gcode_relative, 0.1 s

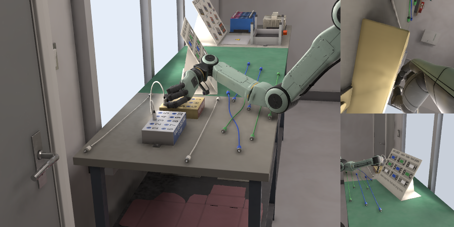R 734 -83 52, 86 34 -37, -36 93 3, 0, tips 22 43 129, 28 69 132, 8 54 76, -13 52 67. Base. Camera 273 1637 673, 23 -91 -35, -97 -23 -4

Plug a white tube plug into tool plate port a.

G91 G1 X0.0 Y0.0 Z0.0 A0.0 B0.0 C0.0 S1.0
M100 (thumb) 0.5 -1.5 0.1
M100 (index) -1.0 1.2 0.0
